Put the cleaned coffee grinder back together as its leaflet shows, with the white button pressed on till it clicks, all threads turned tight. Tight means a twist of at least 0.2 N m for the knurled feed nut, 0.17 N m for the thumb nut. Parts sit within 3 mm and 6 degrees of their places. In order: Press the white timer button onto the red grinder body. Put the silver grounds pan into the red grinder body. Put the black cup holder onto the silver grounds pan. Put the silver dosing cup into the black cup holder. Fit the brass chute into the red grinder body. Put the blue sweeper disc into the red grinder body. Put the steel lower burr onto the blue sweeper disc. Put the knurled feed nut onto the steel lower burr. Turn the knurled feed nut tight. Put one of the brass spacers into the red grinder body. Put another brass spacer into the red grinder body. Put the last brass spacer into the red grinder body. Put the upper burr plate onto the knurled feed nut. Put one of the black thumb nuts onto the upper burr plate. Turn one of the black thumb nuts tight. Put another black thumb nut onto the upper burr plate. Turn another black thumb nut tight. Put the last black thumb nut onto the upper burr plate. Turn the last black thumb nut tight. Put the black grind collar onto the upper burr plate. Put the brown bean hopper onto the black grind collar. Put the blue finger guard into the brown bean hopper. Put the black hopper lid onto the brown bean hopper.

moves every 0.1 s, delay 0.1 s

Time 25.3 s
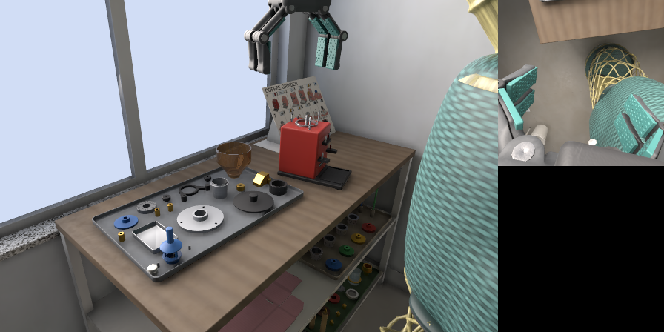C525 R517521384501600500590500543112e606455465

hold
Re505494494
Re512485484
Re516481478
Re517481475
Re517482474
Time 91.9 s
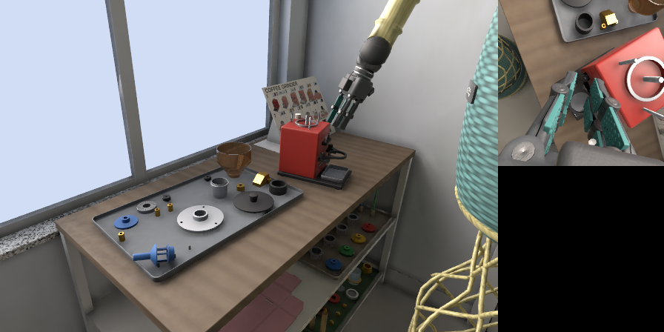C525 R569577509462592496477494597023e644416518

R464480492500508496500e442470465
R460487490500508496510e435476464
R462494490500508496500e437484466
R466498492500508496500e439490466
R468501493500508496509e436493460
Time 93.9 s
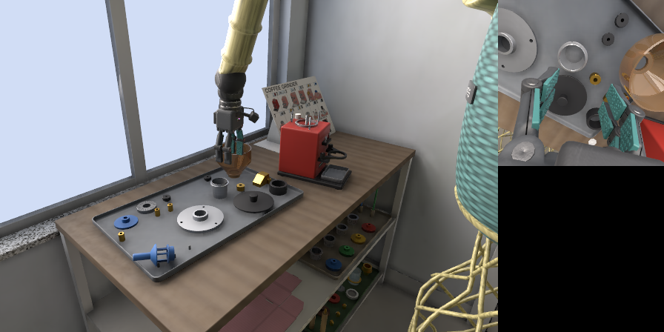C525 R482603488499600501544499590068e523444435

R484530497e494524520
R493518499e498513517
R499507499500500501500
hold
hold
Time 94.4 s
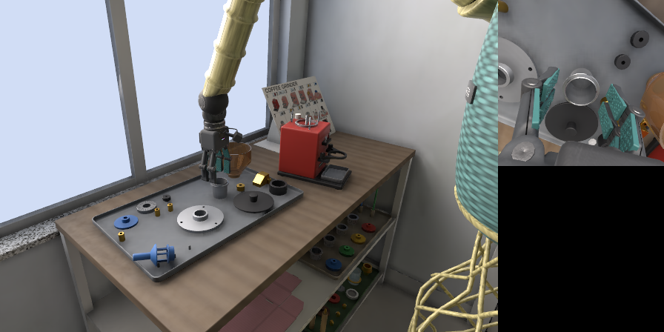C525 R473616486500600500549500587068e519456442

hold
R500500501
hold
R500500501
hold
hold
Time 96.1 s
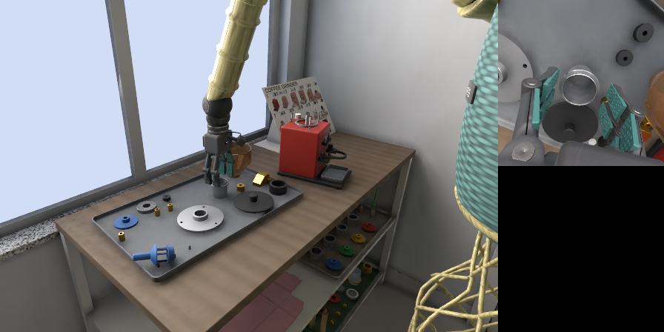C525 R476620486500600500549500587068e519457444

R500504499
R500504500
R500503500
R500502500
hold
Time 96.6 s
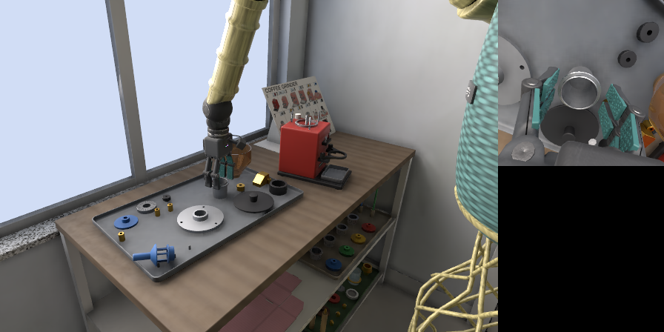C525 R476622486500600500549500587068e518459445

R500499500500500500479
hold
hold
hold
hold
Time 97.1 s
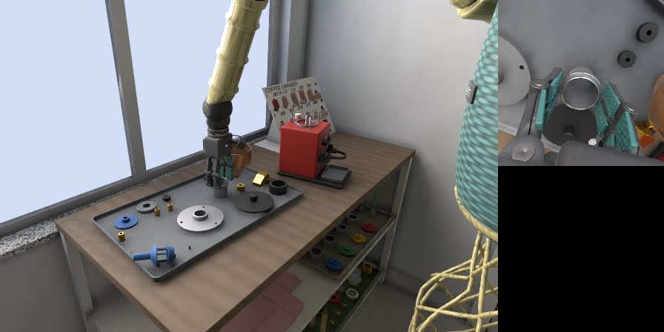C525 R476622486500600500549500587057e518459445

hold
hold
hold
R500500498
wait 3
R502491499
R506482498
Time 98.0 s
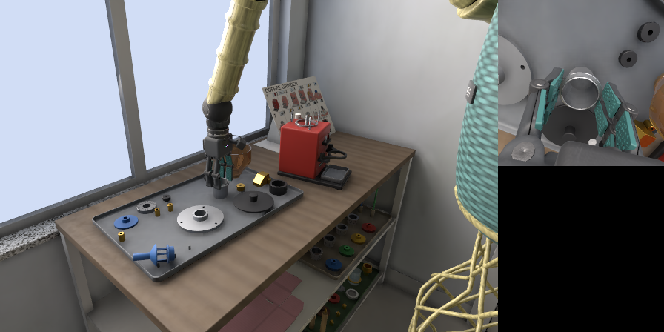C525 R476622485500600500549500587057e518459445

R519474497
R533471495
R540469495
R542469496
R543469497
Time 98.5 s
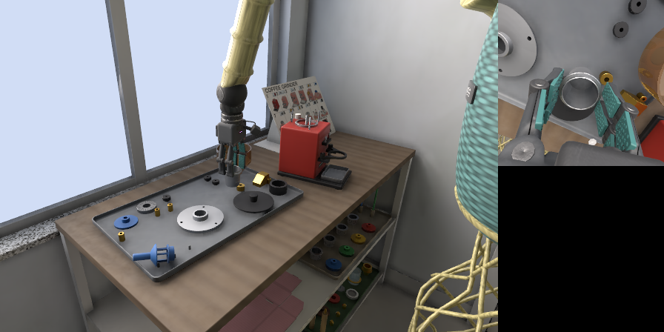C525 R488608484499600501549500587057e526442446

R543469499
R543469501e525465504
R543469503
R542469505
R542469507
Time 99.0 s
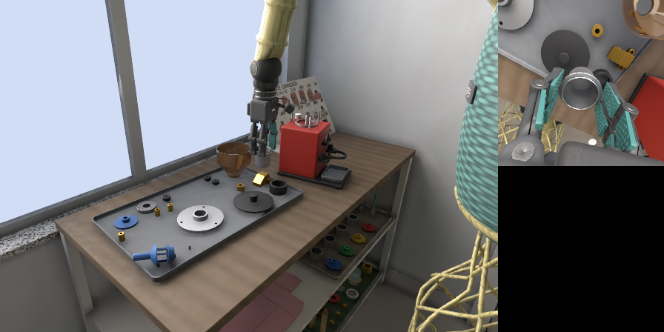C525 R510593484499600501549500587057e540421450

R542469509
R541469510
R540469512
R539469515
R539469518500499499500
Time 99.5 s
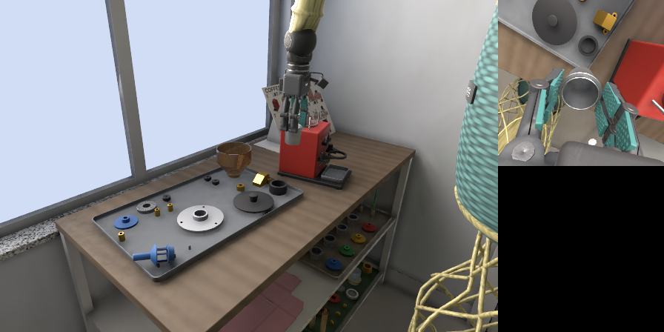C525 R534574489499600501549500587057e559403454

R539471519
R540475522
R540482525e527486508
R539497528e520496521
R538512530e515506535
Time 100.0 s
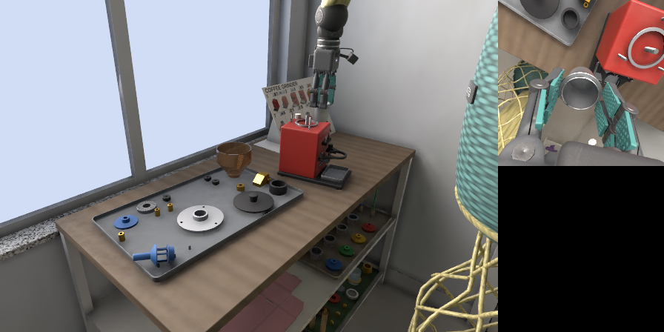C525 R554560499499600500548500588057e579391458

R534526529
R529535527
R525540524
R521543521
R514546515
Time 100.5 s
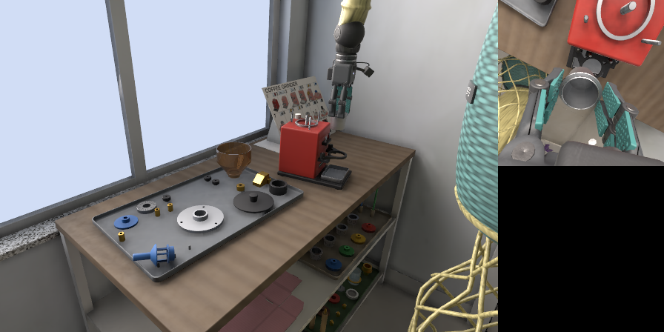C525 R572572513500600500548500588057e586400484

R508547508501500500500
R503540503
R500529501
R500515499
R501504499
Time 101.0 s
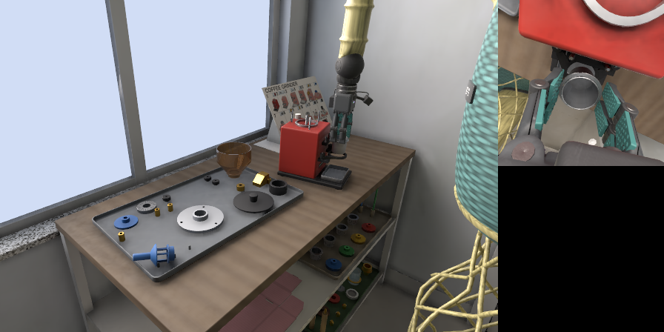C525 R577596519500600501548499588057e584419504

hold
R500499500
hold
hold
R499499499
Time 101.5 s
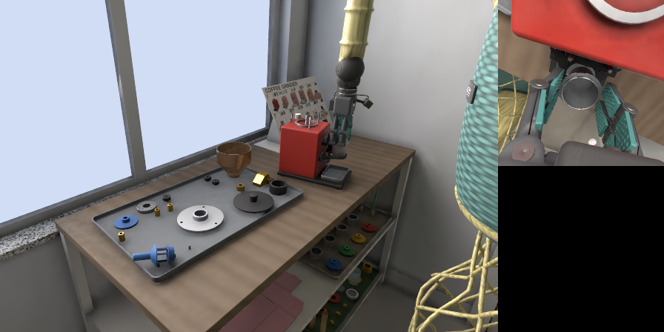C525 R578597519500600501548499588057e584420505

R498499499
R498501499500500499500
R498503499
R499504499
R500505500
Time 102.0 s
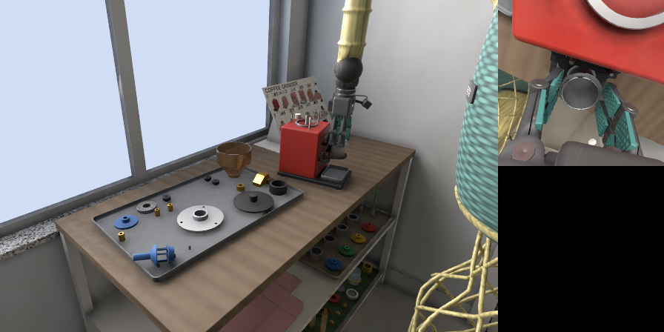C525 R577598519501600501548499588057e582421505

R501505500
R501505499
R500504499
R499504499
R500504499
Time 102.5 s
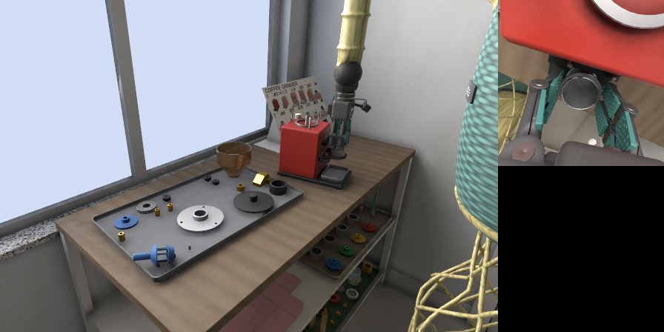C525 R577601519501600501548499588057e581423507

R500505500
R500505500
R500505499
R500505499
R500504500
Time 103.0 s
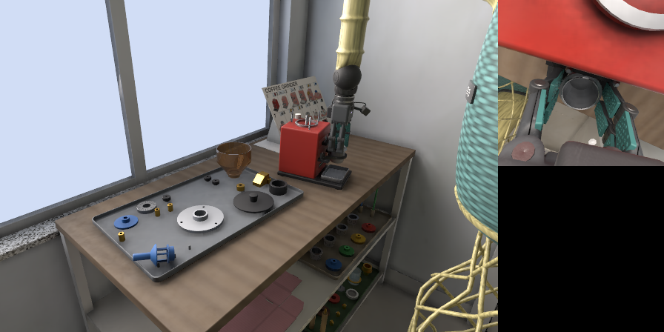C525 R577604519501600501548499588057e581426509

R500504500
R500504500
R500505500
R500505500
R500504499
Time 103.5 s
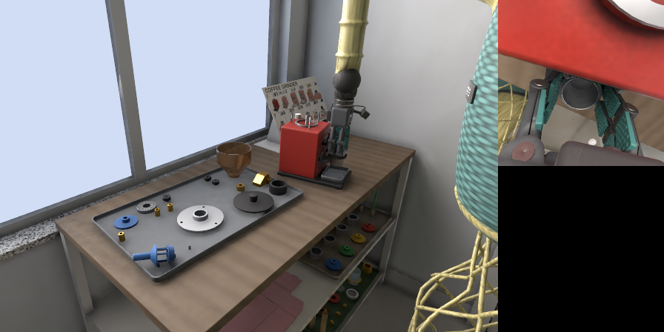C525 R577607519501600501548499588057e580429511

R500504499
R500503499
R500499499
hold
hold
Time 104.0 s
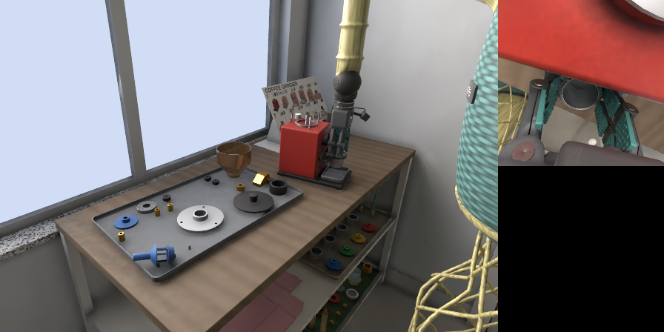C525 R577608519500600501548499588057e581430512

hold
hold
hold
R500498500500500500510
R500495500
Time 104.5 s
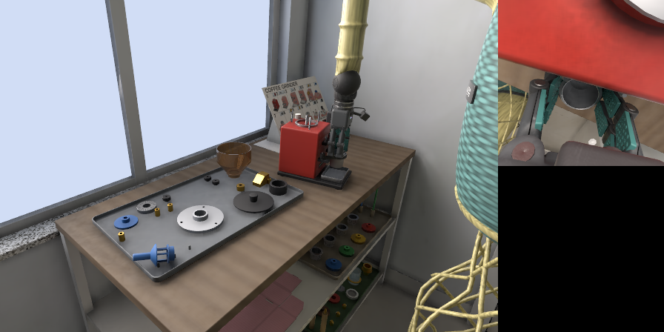C525 R577608519501600501548499588057e580430511

R500487499
R499477499
R496463499500501500500
R493454497500502500500
R488451497500508500500
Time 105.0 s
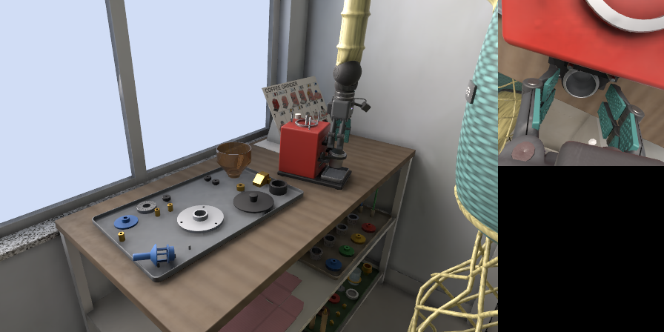C525 R576598519501600501548499588067e582420505

R482452497500514500496
R479459497500516500500
R477467497499517499495
R477475497499518499500
R477482497500518500497
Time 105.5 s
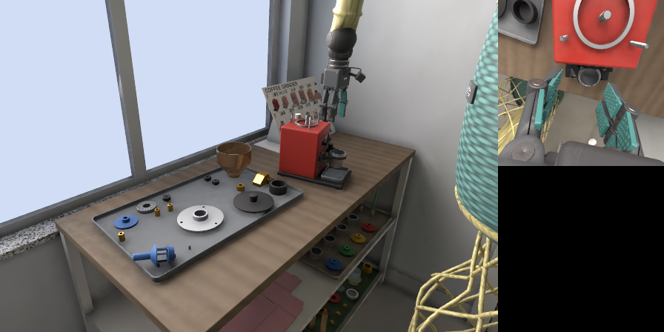C525 R567574517500600500568499573059e578402480

R478488497500518500500e478498471
R478491497500518500497e477502473
R477494497500518501500e478504476
R478496497500518501497e478506477
R479497497500518500500e478508478
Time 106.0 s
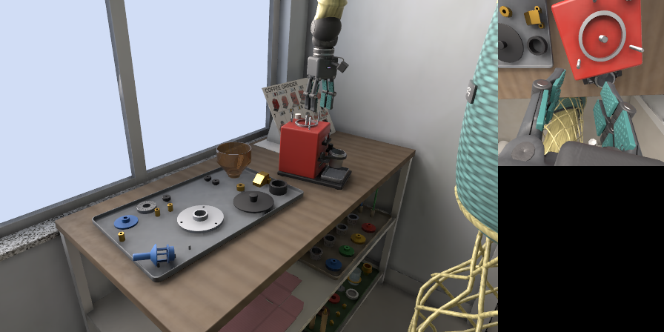C525 R554568516500600500589499546053e566402464

R478498497500518500497e479509479
R478499497500517500500e479510480
R478501497500517500497e479512481
R478502498500518501500e480513481
R479504497500518501500e480514482
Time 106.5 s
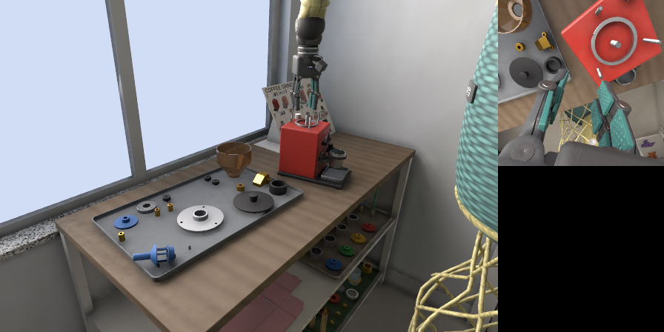C525 R542567514501600500599499513043e553407451

R478506497500518500500
R478509497500518500500
R478514497500518501500
R479520497500517501500
R478528498500517500500
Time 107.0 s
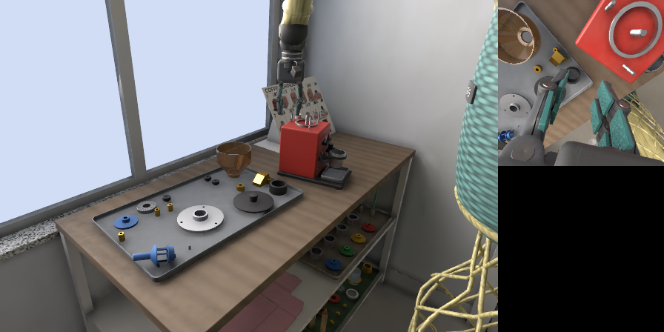C525 R530572513500600500598500478044e542417442

R478535498501518500500
R478541497501518500500e480532510
R479545497500517501500e484531518
R481547498500515501500e484535517
R483549499501513501500e483539513
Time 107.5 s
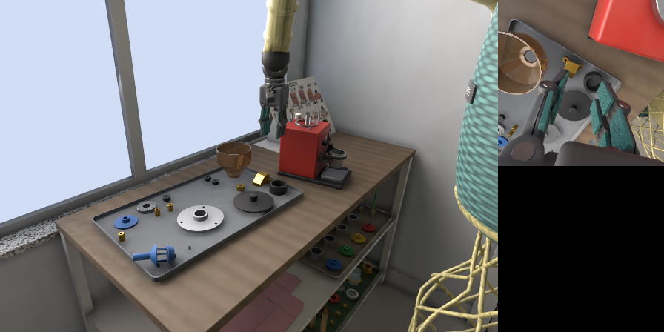C525 R518592511501600500585499447044e530434445

R487549499501508501500
R493548499
R498540500
R500529500
R500514499
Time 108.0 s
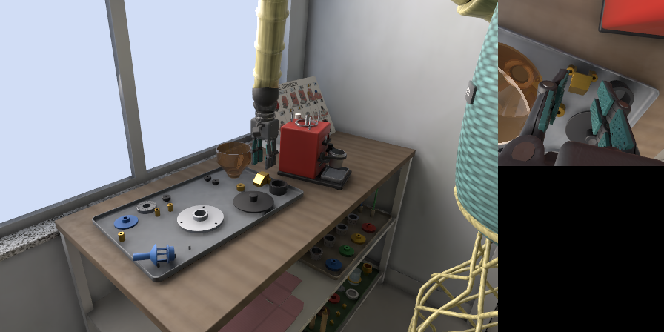C525 R512618511500600500577500436044e522454454

R501503499
hold
hold
hold
R499500500
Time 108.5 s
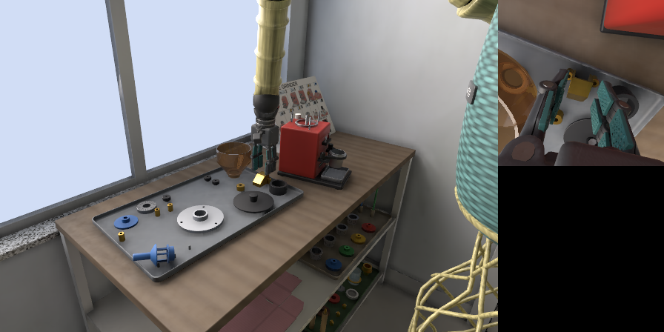C525 R512622511500600500577500437043e522457456

R499500499
R498501497
R497501496
R497501496
R497501495
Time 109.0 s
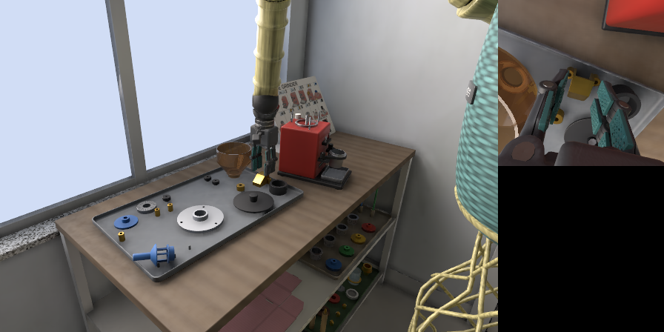C525 R511622510500600500577500437044e522457456

R497502495
R497502496500499500500e496504493
R497503496e496505494
R498504497e498504498
R500505499e499504501
